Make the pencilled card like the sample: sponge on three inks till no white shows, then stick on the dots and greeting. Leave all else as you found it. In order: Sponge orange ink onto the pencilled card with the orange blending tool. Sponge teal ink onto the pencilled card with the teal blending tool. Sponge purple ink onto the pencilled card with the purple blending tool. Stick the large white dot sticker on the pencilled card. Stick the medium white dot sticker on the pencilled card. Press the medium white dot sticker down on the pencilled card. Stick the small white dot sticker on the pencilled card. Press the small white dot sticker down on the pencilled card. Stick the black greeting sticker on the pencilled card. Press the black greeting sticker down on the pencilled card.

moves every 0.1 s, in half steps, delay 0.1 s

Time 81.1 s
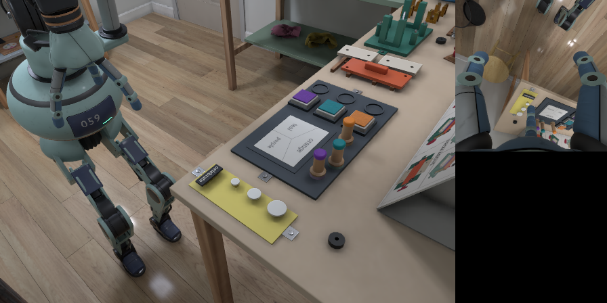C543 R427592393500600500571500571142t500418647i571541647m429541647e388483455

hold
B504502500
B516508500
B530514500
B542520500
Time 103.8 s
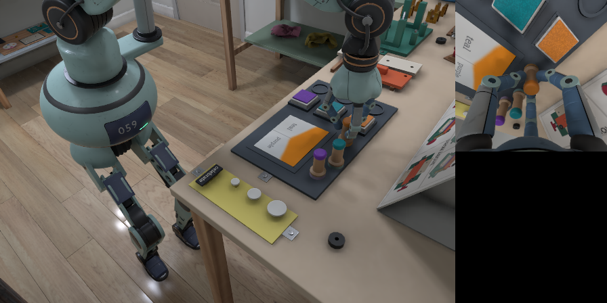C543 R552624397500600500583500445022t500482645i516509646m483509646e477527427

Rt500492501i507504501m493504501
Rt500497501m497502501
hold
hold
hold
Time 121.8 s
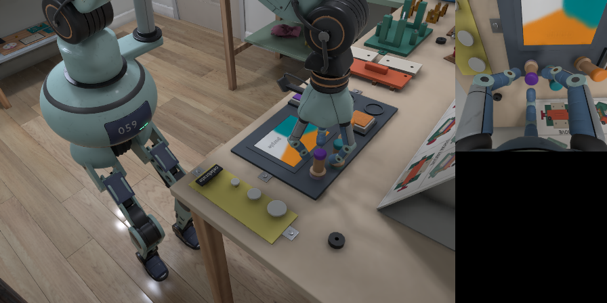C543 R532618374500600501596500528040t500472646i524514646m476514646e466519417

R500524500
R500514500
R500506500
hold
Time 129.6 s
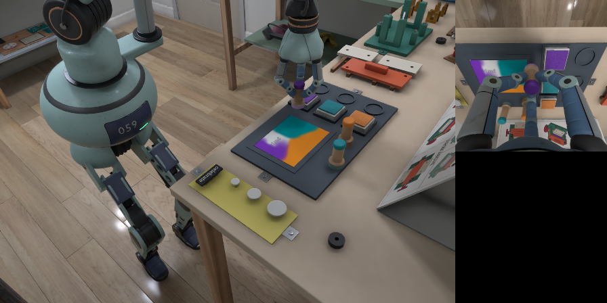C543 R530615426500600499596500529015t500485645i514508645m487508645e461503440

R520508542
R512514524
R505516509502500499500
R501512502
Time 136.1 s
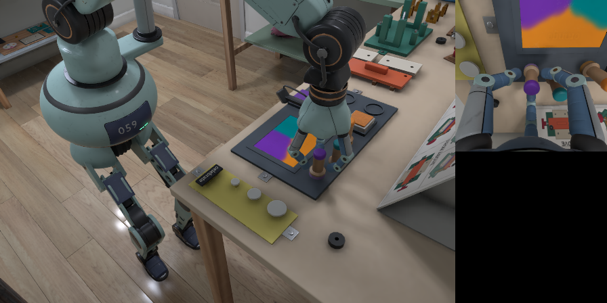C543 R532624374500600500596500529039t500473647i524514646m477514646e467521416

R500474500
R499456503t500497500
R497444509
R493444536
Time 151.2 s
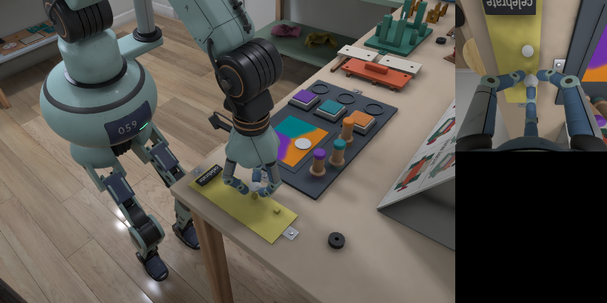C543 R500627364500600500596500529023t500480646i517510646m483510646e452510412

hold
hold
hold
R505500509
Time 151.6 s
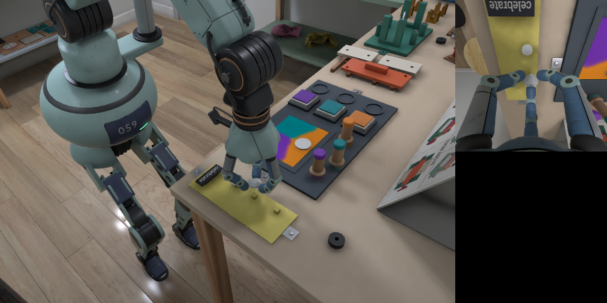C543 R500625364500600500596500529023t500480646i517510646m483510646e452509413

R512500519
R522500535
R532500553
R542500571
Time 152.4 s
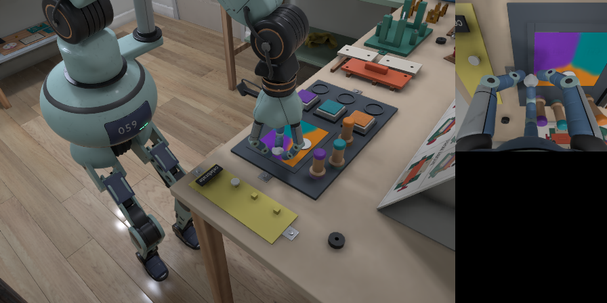C543 R515625387499600500596501529023t500480646i517510646m483510646e457507422

R545498574
R540500567
R535504558
R531506551
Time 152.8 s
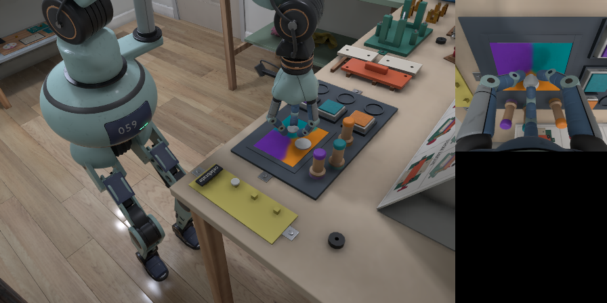C543 R524625403499600500596501529023t500480646i517510646m483510646e462508429

R524510541
R517514526
R511518515
R504518507
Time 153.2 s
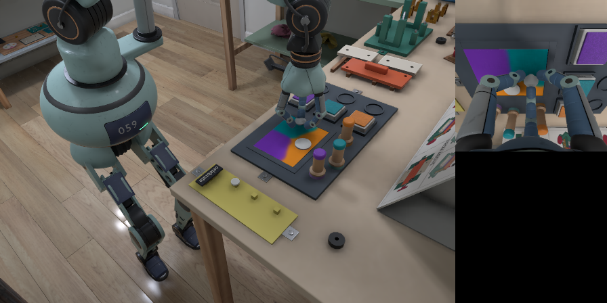C543 R529628411500600500596500529023t500480646i517510646m483510646e465510432

R501512502
hold
R499502498t500498500i502501500m498501500
Rt500497500i503502500m497502500
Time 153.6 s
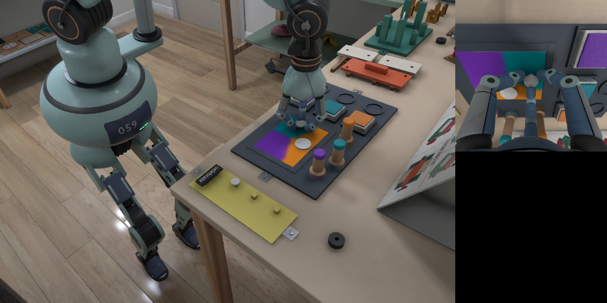C543 R530630411500600500596500529023t500480646i517510646m483510646e467511432

hold
hold
Rt500497500i503502500m498501500
Ri502501500
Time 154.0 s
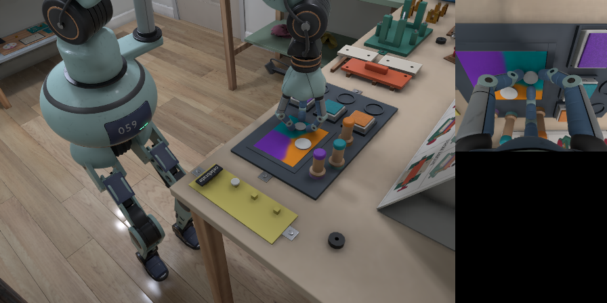C543 R529630411500600500596500529029t500477646i519511646m480511646e467511432

hold
hold
hold
R500490500
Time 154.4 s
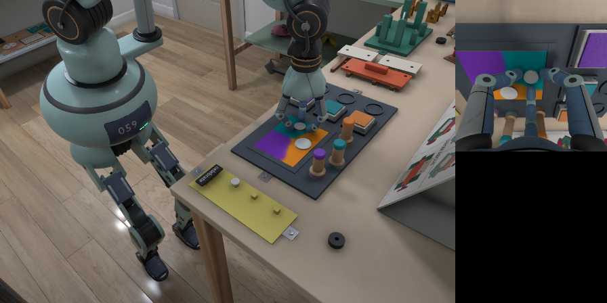C543 R529630411500600500596500529033t500475646i521512646m479512646e467511432

R497480503
R485480513
R476490522
R477504520
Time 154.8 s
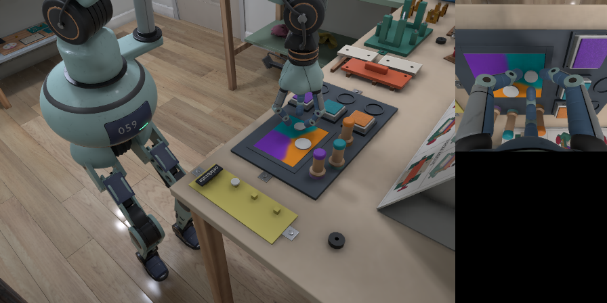C543 R527627413500600500596500529033t500475646i521512646m479512646e465509433

R485514513
R494516506
R498512501
R496506493
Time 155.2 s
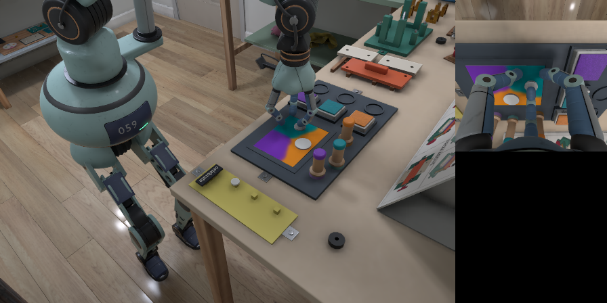C543 R525629415500600500596500529033t500475646i521512646m479512646e463507434

R496504487
R505502490m498500501
R515502500
R514502510m496501502
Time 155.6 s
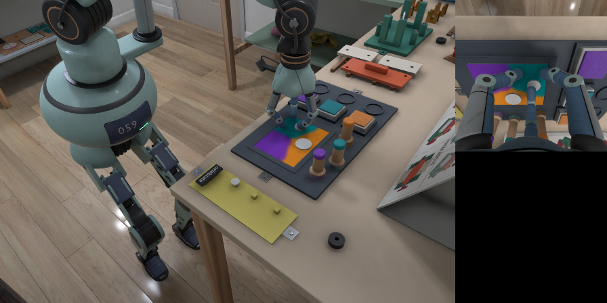C543 R525629414500600500596500529032t500475646i521512646m481511645e464508433

R508502518
R498502520m497503502
R486504515m498504502
R480504504m499504501
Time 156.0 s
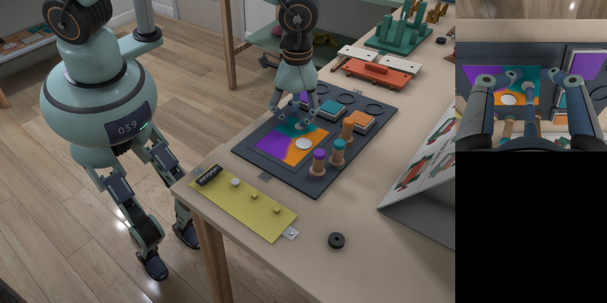C543 R526629417500600500596500529034t500475646i521512646m477511647e464508434

R479504494m500503501
R487506485
R496506480
R500504485m498498501
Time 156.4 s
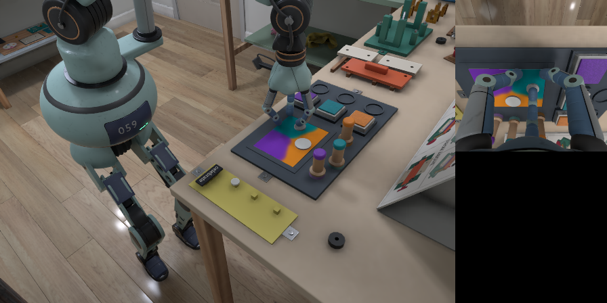C543 R523629415500600500596500530034t500475646i521512646m480516646e463506434

hold
Rm495498502
Rm494498502
R499502498t500504500i497499500m495497501
R499494498t500505498i493496497m504494498
R496482493t500505498i493496497m506494497
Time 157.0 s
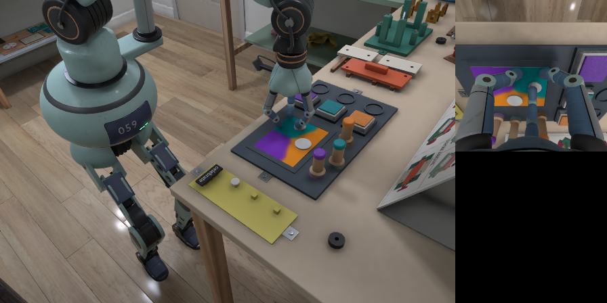C543 R523629414500600500596500530032t500476646i521512646m481513646e463507433

R484472476t500505498i492495497m509495497
R467472456t500504499m507496498
R454482435t500499501i500500501m500500501
R445492421t500505498i493496497m507496497
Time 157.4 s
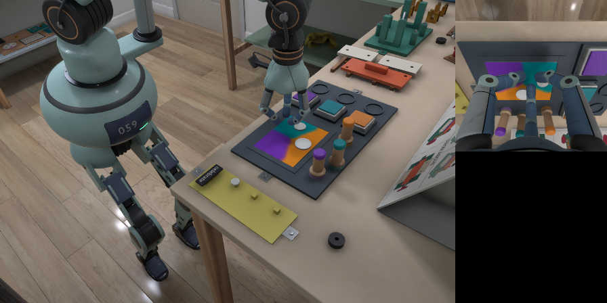C543 R519624409500600500596500529015t500482644i512507643m488507643e458504432

R439498414t500496502i507504503m493504503
R438500413t500497502
R438502413t500495503
R440502416
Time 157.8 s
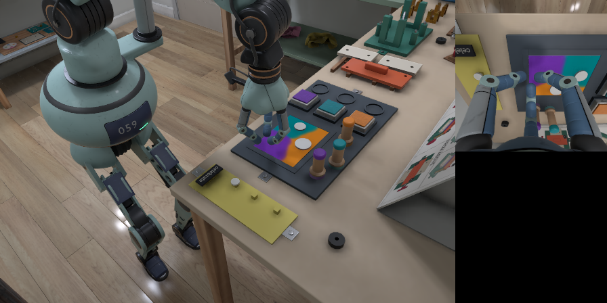C543 R506623391500600501596500529019t500481645i515509645m486508645e452502425

R447500427
R455500439
R469502455
R481502474
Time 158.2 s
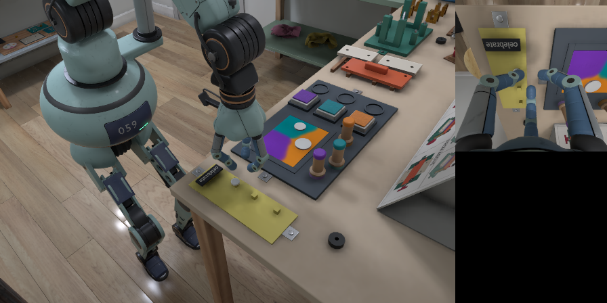C543 R494623375500600501596500529027t500478647i519511646m482510646e447502419

R492500488
hold
hold
hold
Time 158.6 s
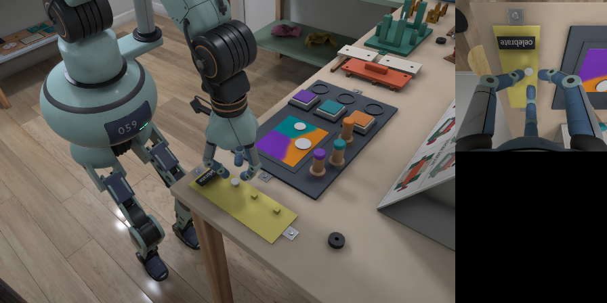C543 R491624371500600500596500529027t500478647i519511646m482510646e446503418

R497510499
R494520496
R494528496
R497528497
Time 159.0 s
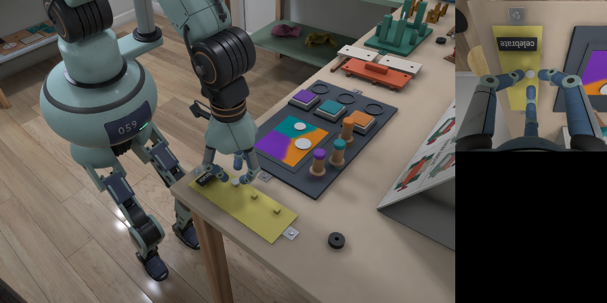C543 R491627371500600500596500529027t500478647i519511646m482510646e447504417

R499522498
R500514500
hold
R500502500
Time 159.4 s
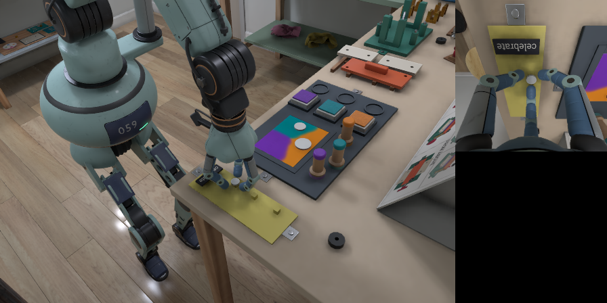C543 R490631370500600500596500529027t500478647i519511646m482510646e449506415

Rt500505500i496498500m504498500
hold
Rt500505500i496498500
Rt500504500i496498500m503498500
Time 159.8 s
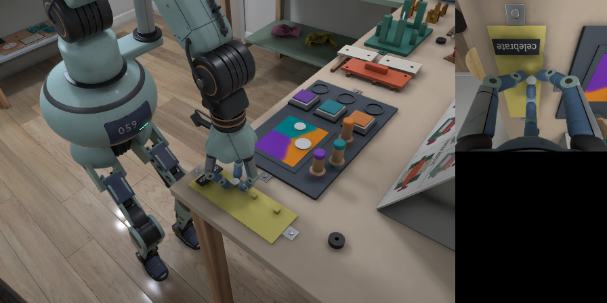C543 R490631370500600500596500529020t500483647i516509646m485509646e449506415

Rt500503499i498498499m502498499
Ri498498499m503498499
Rt500503499i497498499
R501500502
R501500504
R501500504i498499499
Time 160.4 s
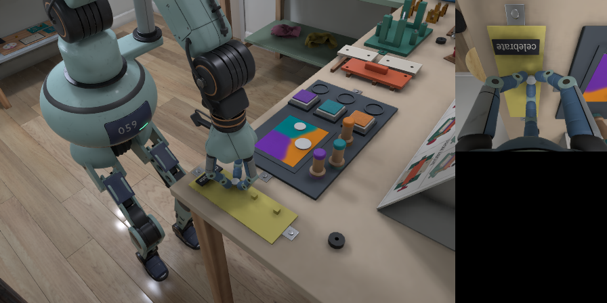C543 R490631371500600500596500529015t500485647i513508646m487507646e449506415

R502500506
R502498506
R502496506
R501488504
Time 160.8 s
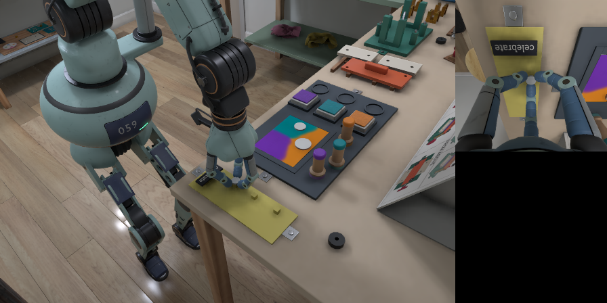C543 R491631371500600500596500529015t500485647i513508646m486508646e449506415

R501482502
R499478503
R499478504
R501486504
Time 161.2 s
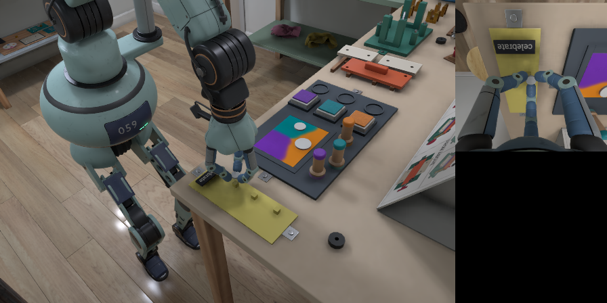C543 R491627372500600500596500529015t500485647i513508646m487508646e447504417

hold
hold
hold
R506500506
R515500514
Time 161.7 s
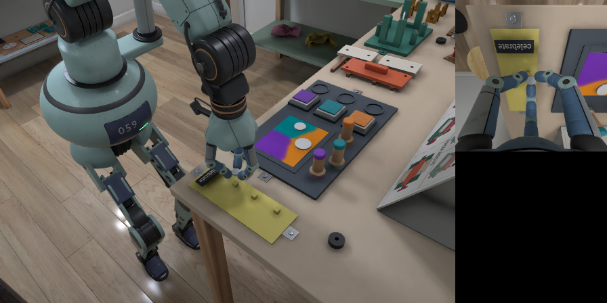C543 R491625372500600500596500529015t500485647i513508646m487508646e447503418

R529500526
R542500539
R552498551
R555498554
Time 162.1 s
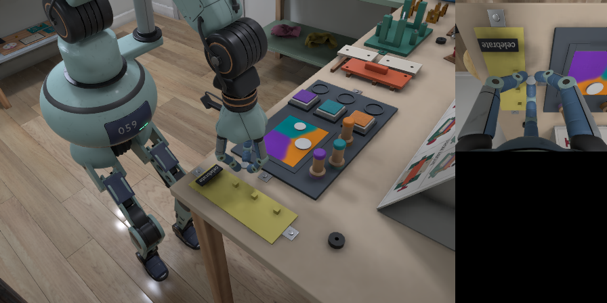C543 R497625378500600500596500529015t500485647i513508646m487508646e449503420

R552502551
R546504544
R539506538
R533510529
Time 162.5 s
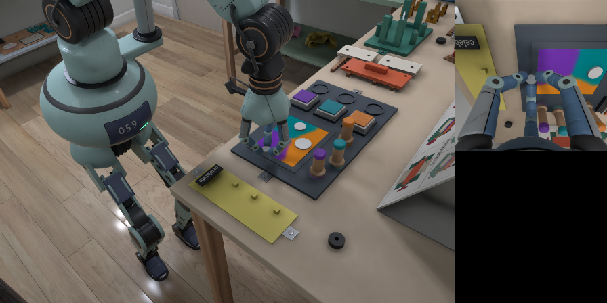C543 R509626389499600500596501529015t500485647i513508646m487508646e454504424

R521516521
R512518511
R506516504
R503510501t500501499m502499499
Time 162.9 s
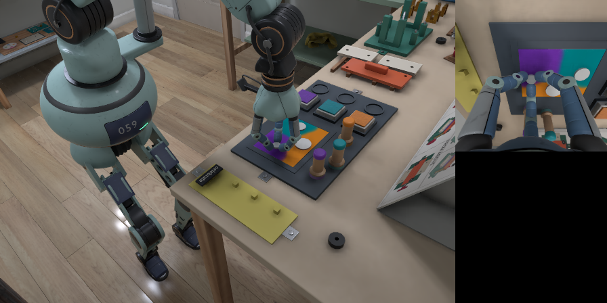C543 R514629394499600500596501529015t500485647i513508646m487508646e458507425

R500506500i499500500m501500500
Rt500499500i501501500m499501500
Rt500498500i502501500m498501500
Ri501500500
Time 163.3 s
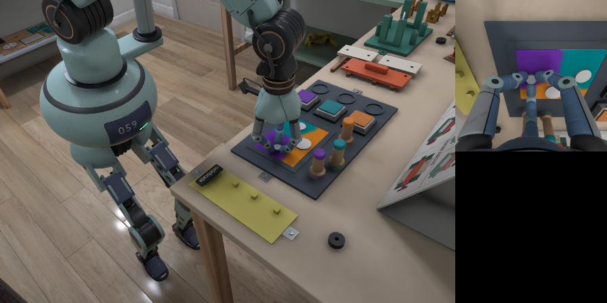C543 R514630394500600500596500529015t500485646i514508646m487508646e459508424

Rt500496501i503501500m497501500
R500500500t500495501i503502500m496502500
Rt500495501
Rt500495501i501501500m499501500
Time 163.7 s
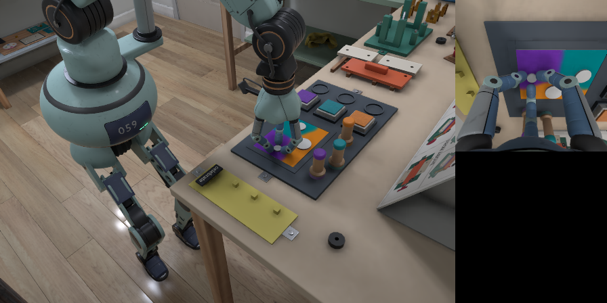C543 R514630394500600500596500529020t500483646i516509646m484509646e459508424

hold
hold
hold
R500492500
R499484498
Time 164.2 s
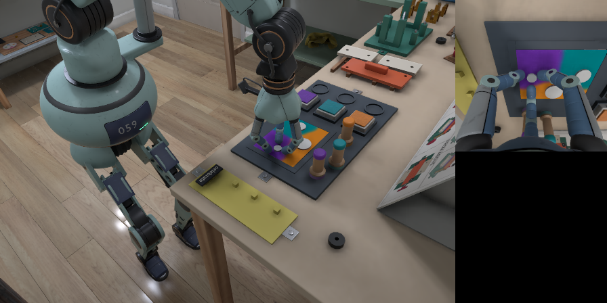C543 R514630394500600500596500529025t500479647i517510646m483510646e459508424

R498482486
R496488474t500501499
R497502476
R498514486i501500500
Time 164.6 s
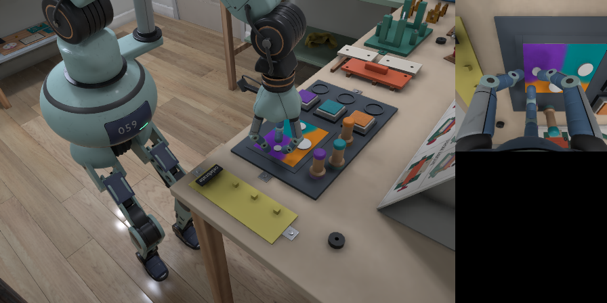C543 R513627390500600500596500529025t500479647i517510646m483510646e457507424

R500516494
R499512498
hold
Ri500500501
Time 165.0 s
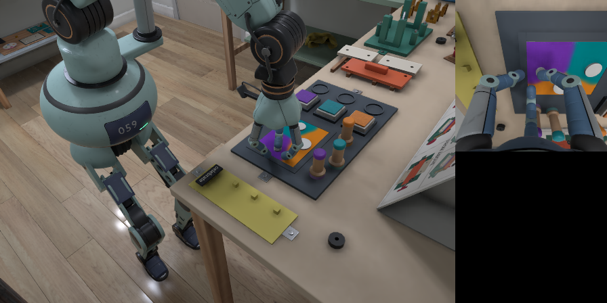C543 R513629389500600500596500529025t500479646i517510646m483510646e458508423

R500504500
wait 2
R499496498t500491500i510505501m492504500
R495486497i512506501
R480476492i509505500
